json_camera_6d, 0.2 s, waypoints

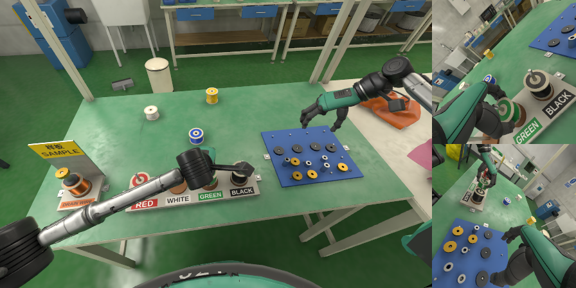R 335 -59 612, -1 63 78, -97 -19 14, 74, tips 15 2 125, 23 91 126, 7 91 125, -10 40 66, -22 39 60. L -22 88 568, -1 63 78, -4 78 -63, 42, tips 15 -18 124, 24 -74 125, 6 -75 125, -10 -43 56, -22 -42 51. Base. Head -8 49. Camera 569, 1 -63 -78
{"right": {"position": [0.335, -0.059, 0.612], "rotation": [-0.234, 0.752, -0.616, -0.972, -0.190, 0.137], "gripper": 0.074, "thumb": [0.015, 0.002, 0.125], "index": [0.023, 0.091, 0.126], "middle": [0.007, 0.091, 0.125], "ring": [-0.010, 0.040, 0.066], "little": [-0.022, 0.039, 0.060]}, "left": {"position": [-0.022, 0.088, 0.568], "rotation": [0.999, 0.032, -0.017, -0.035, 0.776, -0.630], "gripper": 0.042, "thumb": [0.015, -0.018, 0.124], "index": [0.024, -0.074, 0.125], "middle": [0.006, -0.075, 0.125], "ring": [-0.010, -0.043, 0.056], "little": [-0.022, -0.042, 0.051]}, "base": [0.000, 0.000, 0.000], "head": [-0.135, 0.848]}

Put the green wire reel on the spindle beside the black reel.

{"right": {"position": [0.335, -0.058, 0.612], "rotation": [-0.234, 0.752, -0.616, -0.972, -0.190, 0.137], "gripper": 0.075, "thumb": [0.015, 0.002, 0.125], "index": [0.023, 0.091, 0.126], "middle": [0.007, 0.091, 0.125], "ring": [-0.010, 0.040, 0.066], "little": [-0.021, 0.039, 0.059]}, "left": {"position": [-0.023, 0.098, 0.582], "rotation": [0.999, 0.033, -0.015, -0.035, 0.777, -0.629], "gripper": 0.028, "thumb": [0.016, -0.036, 0.121], "index": [0.023, -0.066, 0.123], "middle": [0.006, -0.067, 0.123], "ring": [-0.011, -0.042, 0.056], "little": [-0.022, -0.042, 0.051]}, "base": [0.000, 0.000, 0.000], "head": [-0.137, 0.846]}
